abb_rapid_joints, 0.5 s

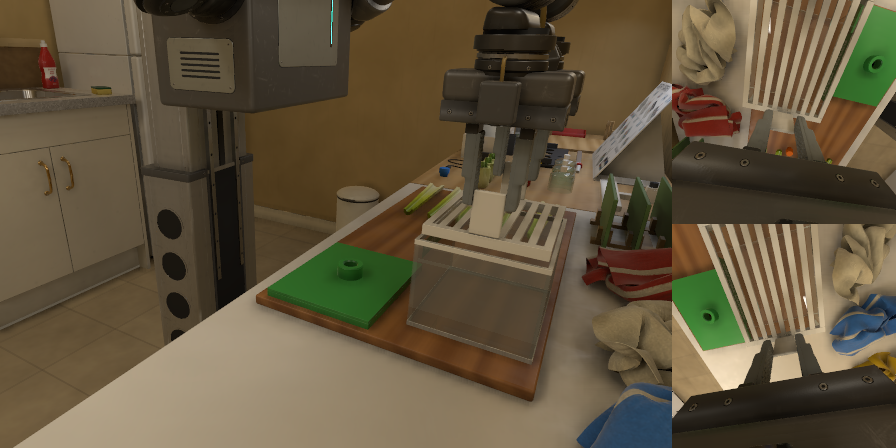R joints 119 35 -123 119 -64 13 86, 471 -256 187, 1 2 -100, 100 -10 1, 31. L joints 112 -20 -114 73 -67 28 89, 487 -110 187, 0 2 -100, -99 11 0, 31. Torso joints 731. Base. Camera 501 -726 318, -37 86 -35, 91 40 3
T_ROB_R: MoveAbsJ [119.0,35.0,-123.3,118.8,-63.9,12.8,85.7], vmax, fine, tool0;
T_ROB_R: g_MoveTo 31.4;
T_ROB_L: MoveAbsJ [111.9,-20.1,-113.6,73.3,-66.8,28.3,88.6], vmax, fine, tool0;
T_ROB_L: g_MoveTo 31.4;
Set_torso [731.4];
Set_base [0.0,0.0,0.0];

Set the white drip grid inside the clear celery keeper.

T_ROB_R: MoveAbsJ [117.7,34.8,-123.5,118.6,-63.5,11.6,85.7], vmax, fine, tool0;
T_ROB_R: g_MoveTo 26.3;
T_ROB_L: MoveAbsJ [110.9,-19.9,-113.9,73.6,-66.4,27.3,88.6], vmax, fine, tool0;
T_ROB_L: g_MoveTo 25.9;
